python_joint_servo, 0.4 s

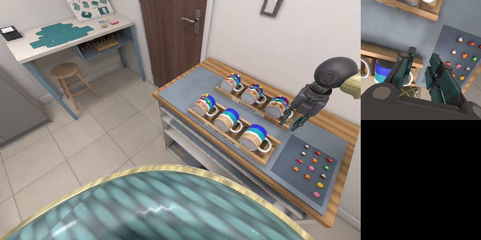R joints 105 47 77 116 97 86 -99, 655 -163 951, 0 -4 -100, -23 -97 4, 31. Torso joints 597. Base. Camera 114 37 1438, 52 31 -80, 52 -86 0
arm.servo_j([1.828, 0.826, 1.336, 2.032, 1.692, 1.492, -1.733])
arm.gripper.move(0.031)
torso.move(0.597)
base.move(0.000, 0.000, 0.000)

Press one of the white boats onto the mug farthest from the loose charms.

arm.servo_j([1.801, 1.002, 1.282, 2.065, 1.629, 1.427, -1.870])
